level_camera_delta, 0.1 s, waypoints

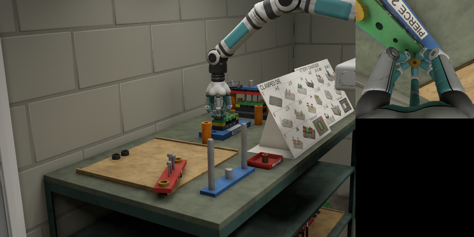R 160 451 1911, 0 100 0, -66 0 -75, 21, tips 0 -19 145, 17 -6 145, 11 14 145, -11 15 145, -17 -6 145. Base. Camera 544, -1 23 97, 100 4 0

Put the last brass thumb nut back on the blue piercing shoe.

R500501499499552500486t500514492i487507493m491486491r508482490l517506489 B500500500
